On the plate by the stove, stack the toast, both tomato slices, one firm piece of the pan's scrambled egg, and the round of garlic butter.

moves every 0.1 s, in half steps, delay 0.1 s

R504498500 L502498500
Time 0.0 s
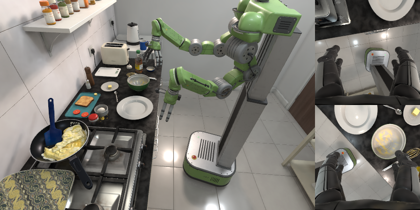C540 R495642547485596478430505571126t518426647i518574647m482574647r482426647e574615551 L519660433488597521527483595126t518574647i518426647m482426647r482574647e593631445

R500500504504492500500
R493502511512480501500
R485504520520466504500
R483508526526454505500
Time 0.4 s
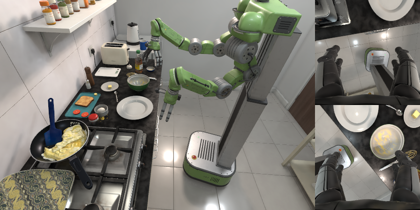C540 R494643548486597482423500564126t518426647i518574647m482574647r482426647e573614550 L519660433488597521527483595126t518574647i518426647m482426647r482574647e592631444

R481508528530448506500
R478508530532446506500
R478508530532446506500
R480508530532446506500
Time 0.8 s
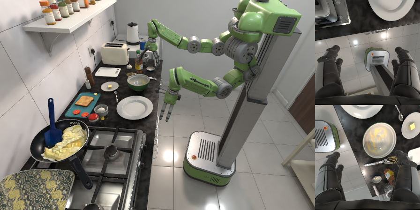C540 R489645555486599498405487528126t518426647i518574647m482574647r482426647e570610549 L519660433488597521527483595126t518574647i518426647m482426647r482574647e592631444

R480510530532446506500
R480510530531446508500
R480510532531446508500
R480510532532446506500
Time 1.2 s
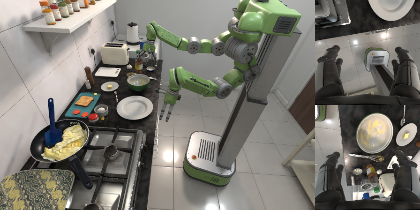C540 R484648562480597514403482484126t518426647i518574647m482574647r482426647e570610547 L519660433488597521527483595126t518574647i518426647m482426647r482574647e592631444

R480508532532446506500
R480510530532446506500
R480512532532446506500
R480510532530446506500e518524504
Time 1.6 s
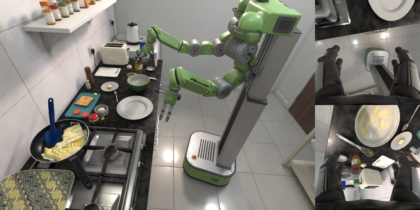C540 R478650568468591525419487443126t518426647i518574647m482574647r482426647e572615547 L519660433488597521527483595126t518574647i518426647m482426647r482574647e592631444

R485508528526454505500e517520506
R489506521521464507500e515518506
R494502513514478504500
hold
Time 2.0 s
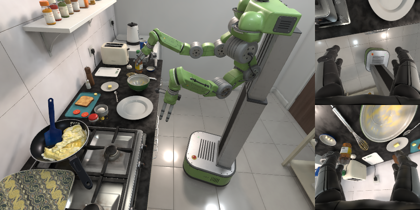C540 R474652574457585529441497419126t518426647i518574647m482574647r482426647e575619548 L519660433488597521527483595126t518574647i518426647m482426647r482574647e593631444

hold
hold
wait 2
R506498501
hold
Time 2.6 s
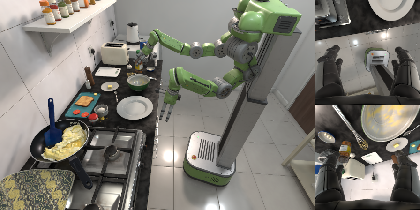C540 R474651574456585529442498419126t518426647i518574647m482574647r482426647e576620548 L519660433488597521527483595126t518574647i518426647m482426647r482574647e592631444

hold
hold
R504498502
hold
R503498504 B500500501
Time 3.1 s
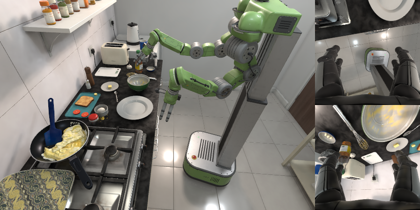C540 R475651574456585529442498419126t518426647i518574647m482574647r482426647e576620548 L519660433488597521527483595126t518574647i518426647m482426647r482574647e592631444

R505500505 B500500502
R507500507 B500500503
R507498509 B500500503
R507496511500502502500 B500500504
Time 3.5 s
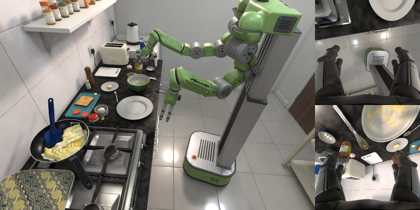C540 R475652574456585529442498418126t518426647i518574647m482574647r482426647e576620548 L519660432488597521527483595126t518574647i518426647m482426647r482574647e593631444

R509498511 B500500505
R508498513500502500500 B500500506
R510498513500504500500 B500500506
R510498516 B500500507
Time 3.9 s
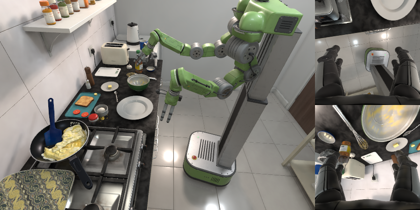C540 R475651574456585529442498418126t518426647i518574647m482574647r482426647e576621548 L520660431487597521526483595126t518574647i518426647m482426647r482574647e593631444

R512500518500502500500 B500500508
R513498520500504500500 B500500508
R513498520 B500500509
R513498522500504500500 B500500510
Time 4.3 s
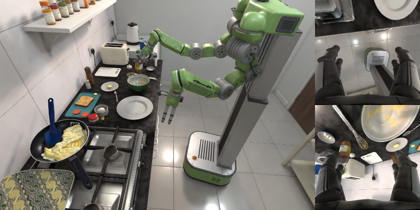C540 R475651574456585529442498418126t518426647i518574647m482574647r482426647e576622548 L521660428487597521524483596126t518574647i518426647m482426647r482574647e594631443

R514500523500504500500 B500500510
R518500525500504500500 B500500511
R517498528500506500500 B500500512
R517498528500506500500 B500500512
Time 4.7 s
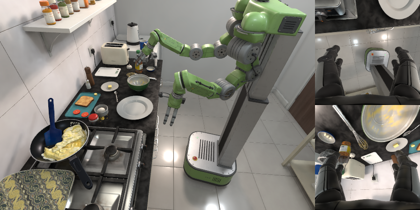C540 R475652574456585529442498418126t518426647i518574647m482574647r482426647e576623548 L523660424486597520521483596126t518574647i518426647m482426647r482574647e596631441

R519500528500506500500 B500500513
R518498532 B500500514
R517496533500504500500 B500500514
R519498533500506500500 B500500514
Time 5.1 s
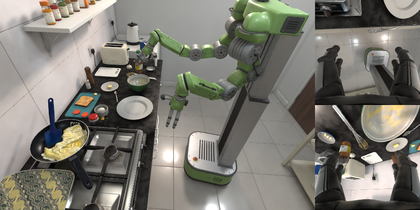C540 R474651574455585529442498418126t518426647i518574647m482574647r482426647e575624548 L526660420485597520517483597126t518574647i518426647m482426647r482574647e598631440

R522500536500508500500 B500500515
R522500537500508500500 B500500516
R522498535500506500500 B500500517
R523498538500506500500 B500500518
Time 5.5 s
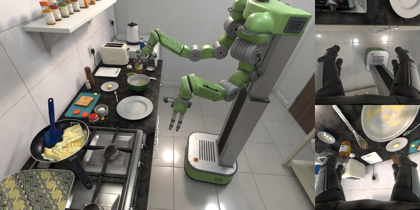C540 R474651574456585529442497419126t518426647i518574647m482574647r482426647e574625548 L529660415484597519512483598126t518574647i518426647m482426647r482574647e600631438

R524498540500508500500 B500500518
R525500541501508498500 B500500518
R524498542501508498500 B500500518
R525498544500508500500 B500500519
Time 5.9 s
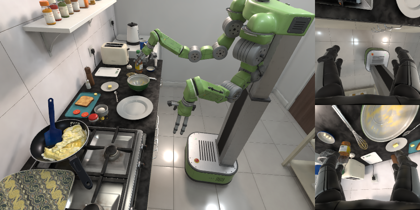C540 R474651574456585529442498418126t518426647i518574647m482574647r482426647e574626547 L533660409483597518507483598126t518574647i518426647m482426647r482574647e603631436

R526500545500508500500 B500500520
R526498546502508501500 B500500520
R528498545502508501500 B500500521
R529500546500508500500 B500500521
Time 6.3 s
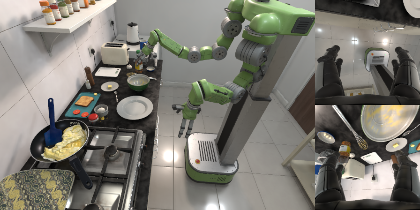C540 R474651574456585529442498418126t518426647i518574647m482574647r482426647e573628546 L538660403482597517501483598126t518574647i518426647m482426647r482574647e606631434

R527498549500508500500 B500500522
R526500549500510500500 B500500522
R527498550500510500500 B500500522
R529498550500510500500 B500500522
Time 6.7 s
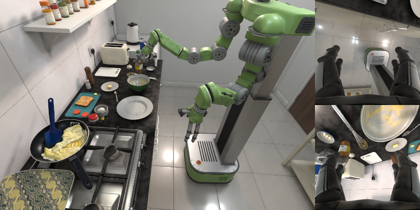C540 R474651574455585529443498418126t518426647i518574647m482574647r482426647e572629545 L544660397481597516495483598126t518574647i518426647m482426647r482574647e609631432

R530500551500510500500 B500500523
R531498553500510500500 B500500524
R531498551501508498500 B500500524
R530498552501508498500 B500500524
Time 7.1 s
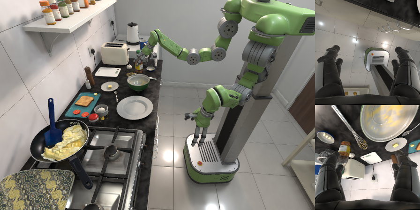C540 R474651574455585529442497418126t518426647i518574647m482574647r482426647e572631544 L550660391480597515488483598126t518574647i518426647m482426647r482574647e613631430

R531500553500510500500 B500500524
R532500555500510500500 B500500524
R531498556500510500500 B500500525
R531498557500510500500 B500500525
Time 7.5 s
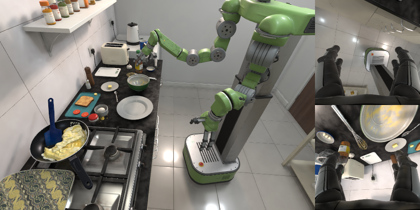C540 R474651573455585528443497418126t518426647i518574647m482574647r482426647e571632543 L558660384479597513481483597126t518574647i518426647m482426647r482574647e618631428

R531498556500512500500 B500500525
R532500555501512498500 B500500525
R532500557503510500500 B500500526
R532498556502510501500 B500500526
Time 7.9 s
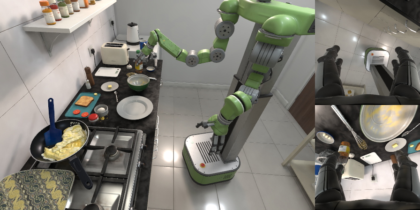C540 R474651573456585528443497418126t518426647i518574647m482574647r482426647e569633541 L566660379478597512474483595126t518574647i518426647m482426647r482574647e622631427

R534498556500510500500 B500500526
R533498557500510500500 B500500526
R532498558500510500500 B500500526
R533500558500512500500 B500500526
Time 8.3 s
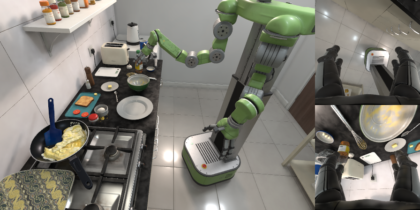C540 R474651573455585528443497418126t518426647i518574647m482574647r482426647e569634539 L574660373477597510467483593126t518574647i518426647m482426647r482574647e627631425

R532498559501512499500 B500500526
R533498558501510499500 B500500526
R533498557500510500500 B500500526
R533500556500512500500 B500500526
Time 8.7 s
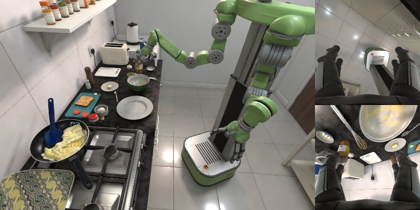C540 R474651572455585528443498418126t518426647i518574647m482574647r482426647e567634537 L584660369477597508460483590126t518574647i518426647m482426647r482574647e632631425

R532498557500512500500 B500500526
R531498558500510500500 B500500526
R531498557502510499500 B500500525
R532500556502510499500 B500500525
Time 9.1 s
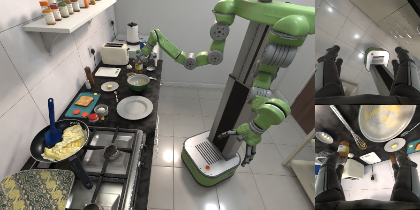C540 R473651572455585528443497418126t518426647i518574647m482574647r482426647e566635535 L593659365476597506453483586126t518574647i518426647m482426647r482574647e637631424

R532500556500510500500 B500500525
R531498556500510500500 B500500526
R532496556500510500500 B500500525
R533498555500510500500 B500500525
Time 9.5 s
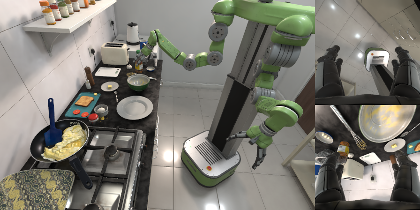C540 R473651572455585528444498417126t518426647i518574647m482574647r482426647e565636533 L603659361476597505446483583126t518574647i518426647m482426647r482574647e642631424

R531500556500510500500 B500500524
R529500555502510499500 B500500525
R530498554502510499500 B500500524
R530498552501510502500 B500500524
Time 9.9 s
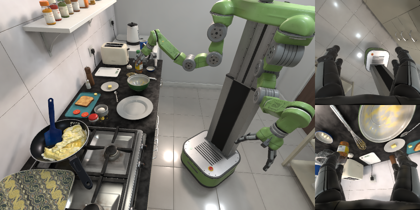C540 R473652572455585528444498417126t518426647i518574647m482574647r482426647e564636531 L612659359476597503440483578126t518574647i518426647m482426647r482574647e647631425

R531498552501510502500 B500500523
R530498552500510500500 B500500524
R529498553500510500500 B500500523
R529498551500510500500 B500500523
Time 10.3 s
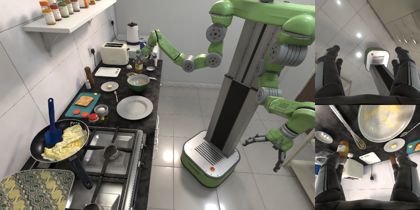C540 R473651571455585528444497417126t518426647i518574647m482574647r482426647e563637528 L621659357475597501435483574126t518574647i518426647m482426647r482574647e651631425

R527498549502510499500 B500500522
R526498550502508499500 B500500522
R527500549500508500500 B500500521
R528498547500508500500 B500500521
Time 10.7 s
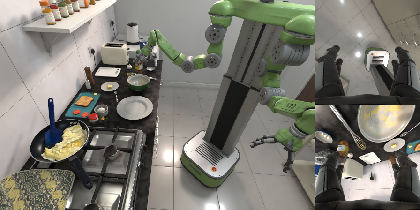C540 R473651571455585528444498417126t518426647i518574647m482574647r482426647e562637526 L630659357475597499430483570126t518574647i518426647m482426647r482574647e655631426

R526498546500510500500 B500500521
R525498544500510500500 B500500520
R526500544500508500500 B500500519
R525500542502506499500 B500500519
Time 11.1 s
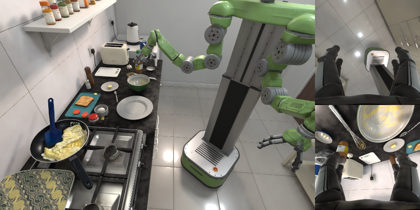C540 R473651571455585528444497417126t518426647i518574647m482574647r482426647e561637524 L638659356475597498426483565126t518574647i518426647m482426647r482574647e659631427

R524498543502508499500 B500500519
R523498541500508500500 B500500519
R522498540500508500500 B500500518
R521500538500506500500 B500500517
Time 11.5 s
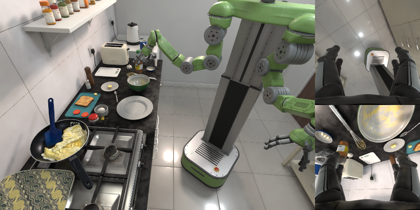C540 R473651571455585528444498417126t518426647i518574647m482574647r482426647e560637522 L646659356476597496422483561126t518574647i518426647m482426647r482574647e663631429

R522500536500506500500 B500500516
R521498536500506500500 B500500516
R520498534500506500500 B500500515
R517498533500506500500 B500500515
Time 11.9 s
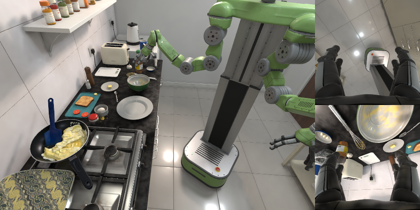C540 R473651570455585528444498417126t518426647i518574647m482574647r482426647e559637520 L652659357476597495420483557126t518574647i518426647m482426647r482574647e666631430

R517498531500506500500 B500500514
R516498531500506500500 B500500513
R518498529500506500500 B500500513
R517498528502506500500 B500500513
